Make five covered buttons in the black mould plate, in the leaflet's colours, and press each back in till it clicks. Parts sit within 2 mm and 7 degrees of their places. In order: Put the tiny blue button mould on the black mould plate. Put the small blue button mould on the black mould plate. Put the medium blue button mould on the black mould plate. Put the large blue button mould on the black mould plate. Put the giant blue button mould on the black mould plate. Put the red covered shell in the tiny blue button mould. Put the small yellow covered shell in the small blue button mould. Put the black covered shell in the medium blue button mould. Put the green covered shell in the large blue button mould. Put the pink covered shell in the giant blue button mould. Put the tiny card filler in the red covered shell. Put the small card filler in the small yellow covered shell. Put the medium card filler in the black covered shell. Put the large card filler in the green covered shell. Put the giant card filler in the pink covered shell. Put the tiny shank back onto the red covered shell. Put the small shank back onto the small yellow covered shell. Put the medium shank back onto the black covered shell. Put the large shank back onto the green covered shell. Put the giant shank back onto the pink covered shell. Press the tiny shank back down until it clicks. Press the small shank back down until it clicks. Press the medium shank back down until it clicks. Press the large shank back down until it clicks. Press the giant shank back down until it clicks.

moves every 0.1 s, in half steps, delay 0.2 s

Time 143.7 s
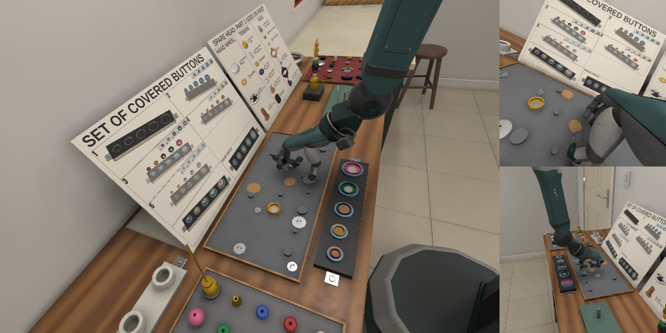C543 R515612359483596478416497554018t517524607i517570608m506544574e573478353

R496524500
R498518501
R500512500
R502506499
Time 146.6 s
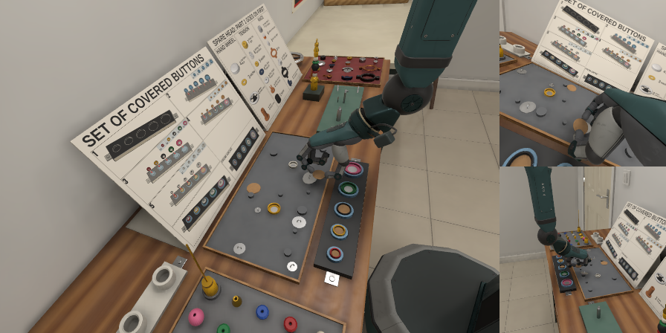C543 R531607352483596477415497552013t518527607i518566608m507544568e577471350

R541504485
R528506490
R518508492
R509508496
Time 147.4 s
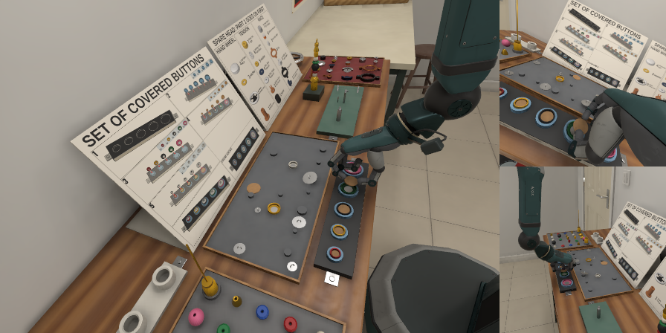C543 R545609348483596477414498551013t518527607i518566608m507544568e576472349

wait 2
R497504499
R496510495499500498500
R496514495
R497516499
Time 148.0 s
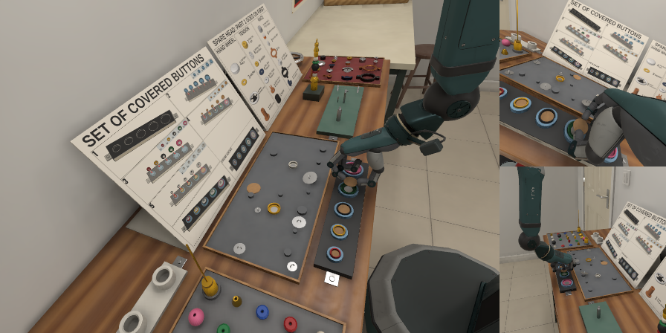C543 R545610347484596476414498551013t518527607i518566608m507544568e576473349

R500514500
R500510500
hold
R500502500499500498500t500501499i500498499
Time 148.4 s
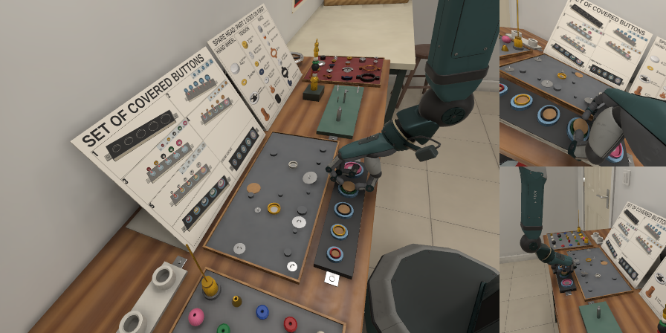C543 R544613347484596476414499551013t518527607i518566608m507544568e574476349

Ri500499500
R500498500t500499500i500501500
Rt500496500i500503500
Ri500504500
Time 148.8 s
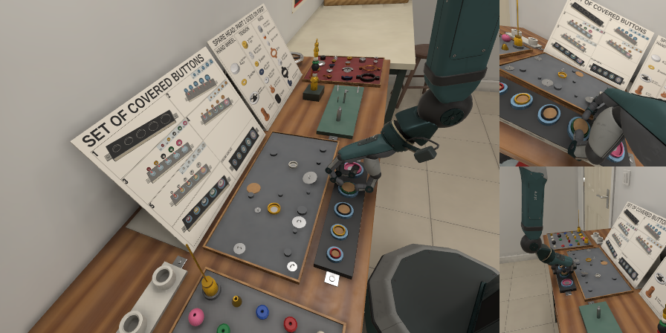C543 R544613347485596476414499551013t518527606i518566608m507544568e574476349

Rt499498500i499504500m500500503
Rm500500504
Rm500500505
Ri500500499
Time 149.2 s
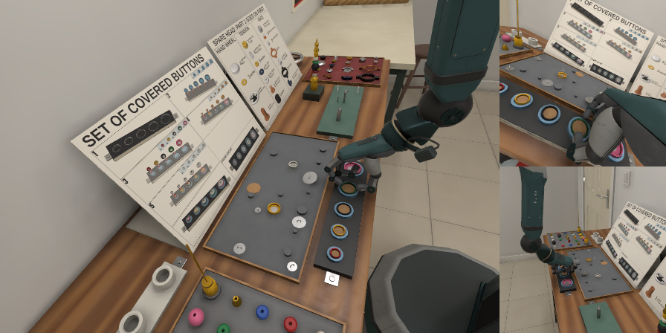C543 R544613347485596476414500551019t517523607i517570608m507544570e574476349

R500498500
R500492500m500500501
R498484501t500497500i500502500
R488478503504496500500
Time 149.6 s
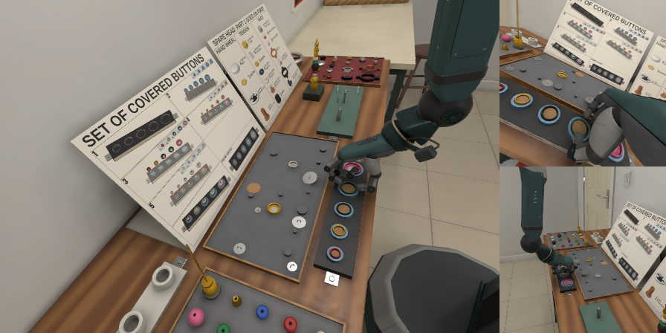C543 R544613347485596476414500551019t517524607i517570607m506544573e574476349

R476476504508490499500t500498500
R461480505513484499500
R448488506514482498500
R440494508518478497500
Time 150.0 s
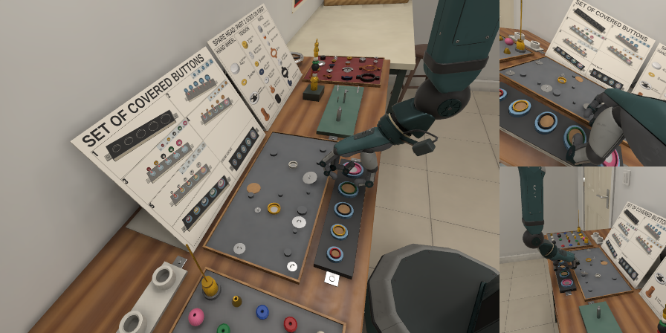C543 R541609348487597479412498547022t517521607i517572608m506544574e576472348

R434496508521474498500
R432498509521474498500
R430498510521474498500
R430498510521474498500
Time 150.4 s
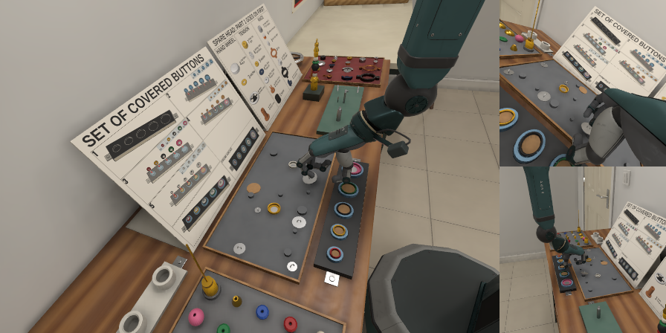C543 R528608350491599490405494530022t517521607i517572608m506544574e577471347

R432500509521474498500
R432500509521474498500
R432498509521474498500
R430498510522472500500
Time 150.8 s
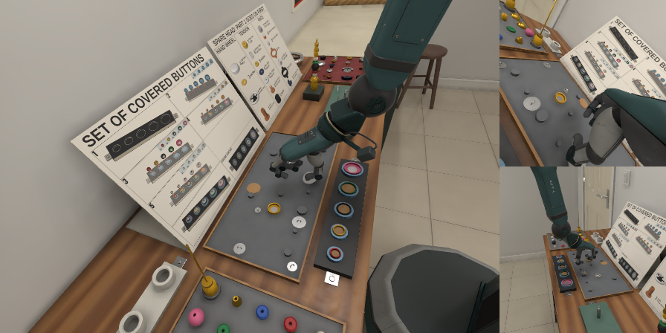C543 R514608352494600504401494511022t517521607i517572608m506544574e575473347

R432498509522474500500
R440502508519476499500
R448504506516480498500
R458508504513484499500
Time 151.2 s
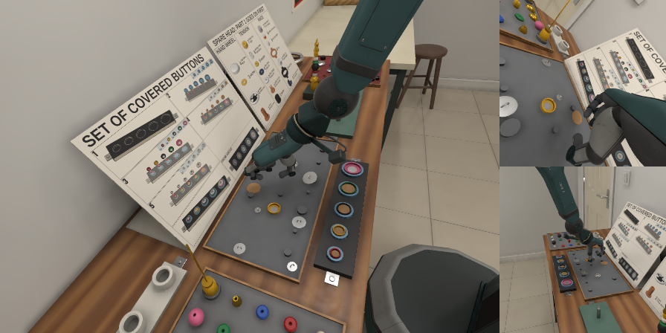C543 R499607355493598518401495491022t517521607i517572608m506544574e572478346

R467510503509488501500
R477514503507492501500
R488516503504494500500
R494510500
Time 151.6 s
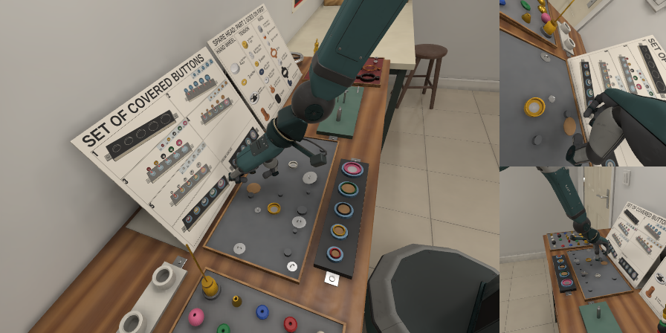C543 R491609356492596526402498479022t517521607i517572608m506544574e569483346

R500506500
R500502500
hold
R500500500
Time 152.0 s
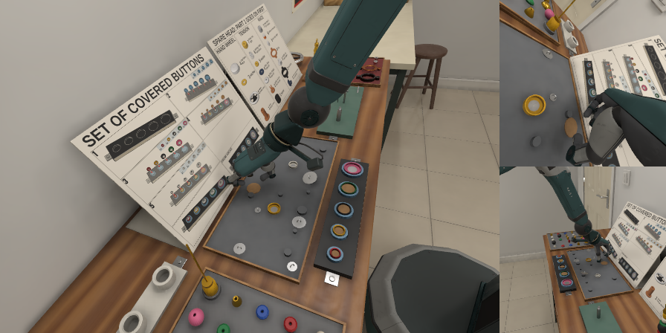C543 R490611356492596527403498478022t517521607i517572608m506544574e568486346

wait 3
R501506502
R499514503
R499520503
R499522503
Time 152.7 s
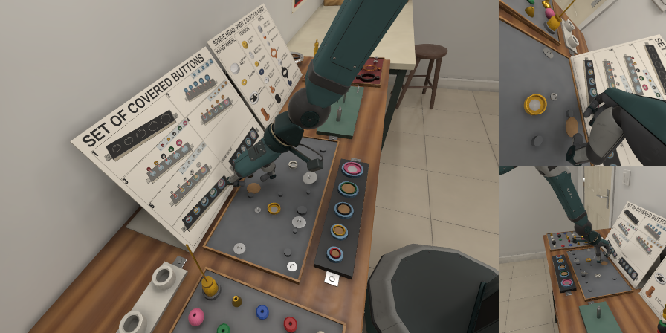C543 R490612356492596527403498478022t517521607i517572608m506544574e568486346

R501522502
R501516502
R500508500
R500504500
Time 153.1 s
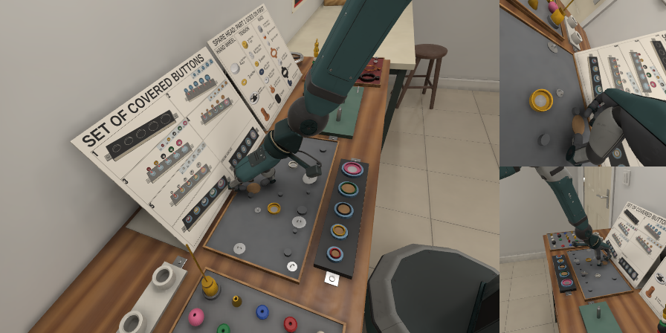C543 R489617357492596527403498478022t517521607i517572608m506544574e566490347

Rt500505500i500495500
hold
hold
Ri500498500
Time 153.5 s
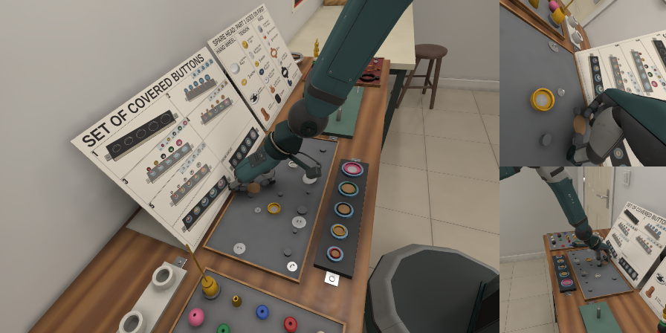C543 R489617357492596527403498478019t516523606i517570607m506544574e566491347

Rt500499500i500499500
Rt501500499i501497499m500500497
hold
R503504501500500500500t501502500m500500497
Ri500497500m500500497
hold
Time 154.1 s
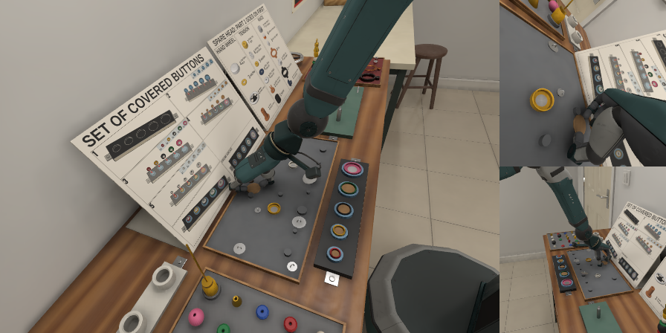C543 R489617357492596527403498478017t516524606i517568607m507544572e566491347

Rm500500497
R503502501
R503498501
R501490502
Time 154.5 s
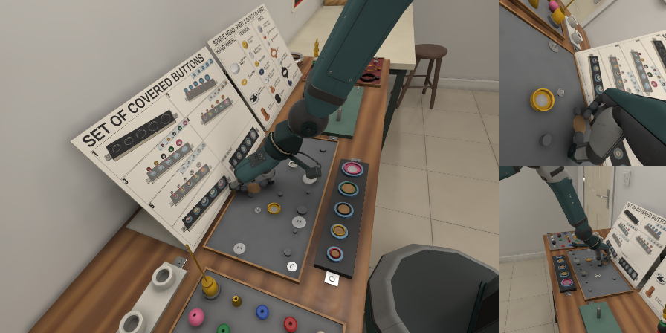C543 R489617357491596527403498478017t516524606i517568608m507544568e566491347

R503476501
R507466501
R522460502500502500500t499501499
R539462505
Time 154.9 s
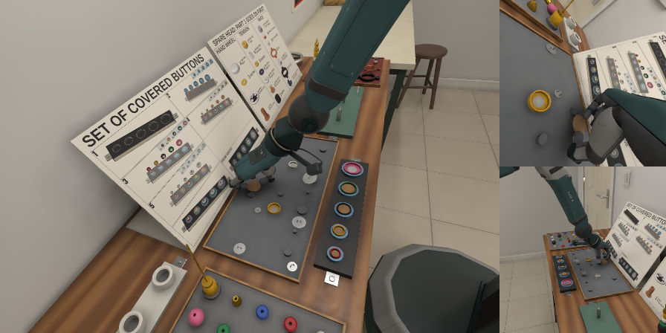C543 R490614357491596527403498478017t517524607i517568608m507544567e567489347

R562474509500504500500
R580488510500504500500m500500501
R593496511499506498500
R599500513499506498500
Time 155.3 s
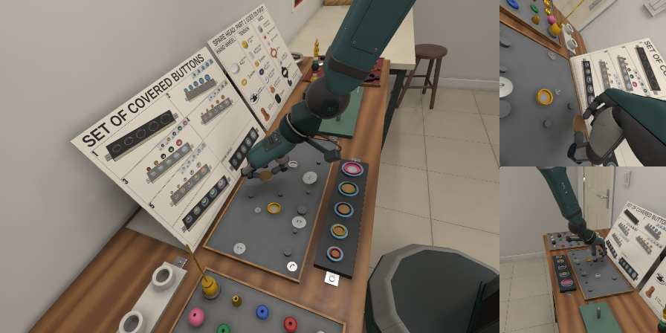C543 R500607358492596527402497480017t516524607i517568608m507544567e571480347

R603500513500506500500
R601500514500506500500m500500499
R603502513499506498500
R601502514499508498500
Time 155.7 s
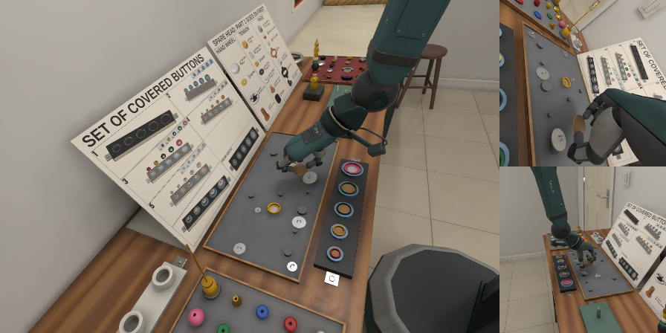C543 R521607360492596528401497484017t516524607i517568608m507544568e576472349

R590500514500508500500m500500499
R579502513500506500500
R563504511501506497500
R549504508499504498500
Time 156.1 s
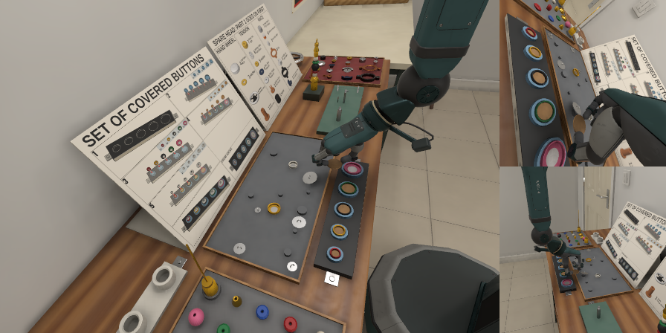C543 R541607362494596528401497489017t516524607i517568608m507544567e579469352

R535506507500504500500
R524508505
R512508504
R505506502
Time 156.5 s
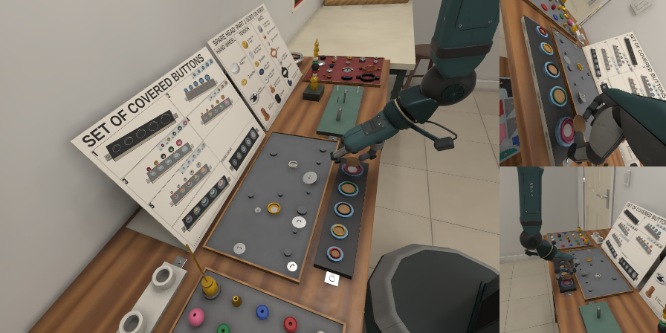C543 R550608363495596528400497493017t516524607i517568608m507544566e580469355

hold
hold
hold
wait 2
R498510501
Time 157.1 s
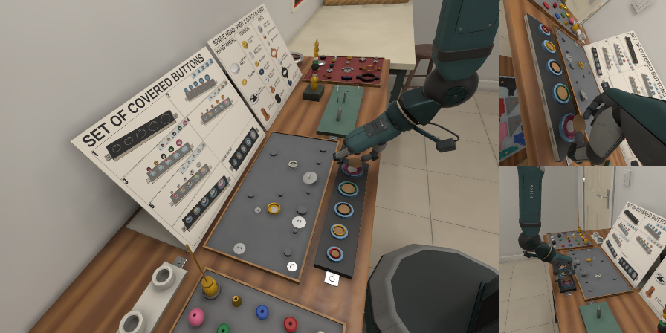C543 R551609364495596528400497493017t516524607i517568608m507544566e579470355

R496518502500502500500
R499520503
R501516502
R500510500500500500500
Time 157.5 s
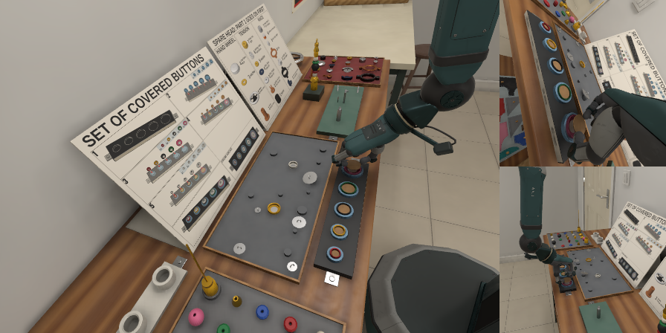C543 R551612364496596528400497493017t516524607i517568608m507544566e578472356

hold
Ri500499500
Rt500499500i500501500
Rt500496501i500503500
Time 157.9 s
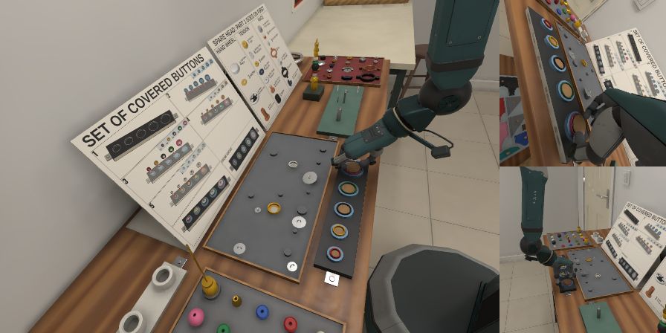C543 R551613364496596528400497494017t516524607i517568608m507544566e576474356

Rt499495500i499505500
hold
Rt500499500m500500501
R500498500m500500504
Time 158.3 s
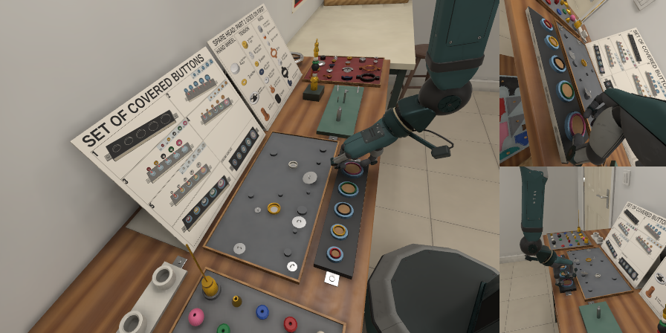C543 R551613364496596528400497494023t516520607i517572608m507544566e576474356

Rm500500506
Rm500500505
Rm500500503
Rm500500502
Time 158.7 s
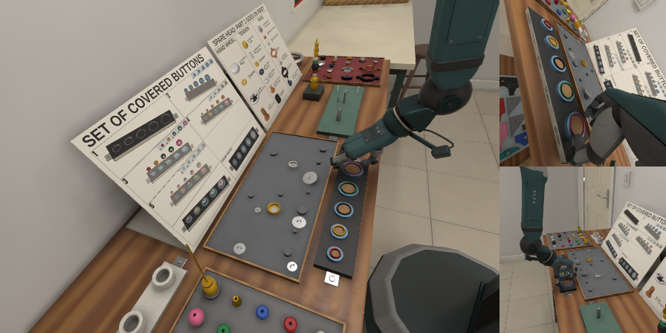C543 R551613364496596528400497493024t516520607i516573608m507544571e577474356

R500492500
R500482500
R495468498
R484460494498500501500
R463462485494500500500
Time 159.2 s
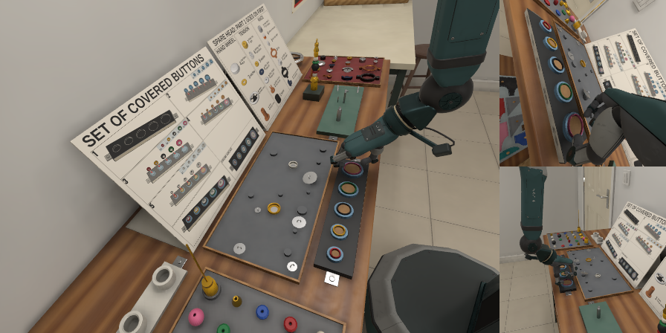C543 R551611364496596528400497493023t516520607i516573608m507544574e578472356

R440470475489502500500
R419482467487502499500
R408492461486502497500
R404498458484504498500
